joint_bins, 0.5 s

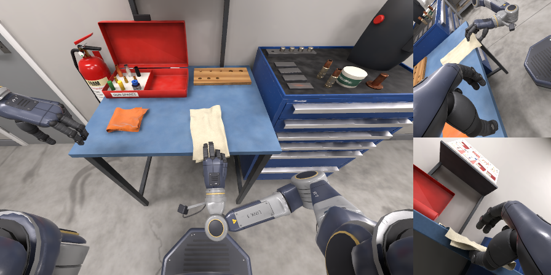R joints 25 42 -131 103 -72 -106 101, 410 -6 865, 94 4 -34, 34 2 94, 37, tips 15 20 124, 23 72 125, 6 73 125, -10 40 66, -21 39 60. L joints 86 91 -69 83 127 -105 -76, 363 392 1001, 0 0 -100, -8 100 0, 65, tips 15 -7 124, 24 -86 125, 7 -87 125, -10 -41 66, -21 -39 59. Torso joints 485. Base. Head 0 52. Camera 108 2 1339, 61 0 -79, 0 -100 0

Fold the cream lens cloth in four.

136 122 128 130 120 135 124 67 128 134 127 128 123 128 128 124 128 128 128 127 128 128 127 128 128 128 128 128 128 128 171 128 128 128 128 128 128 128 128 128 128 128 128 128 128 128 128 128 128 128 128 128
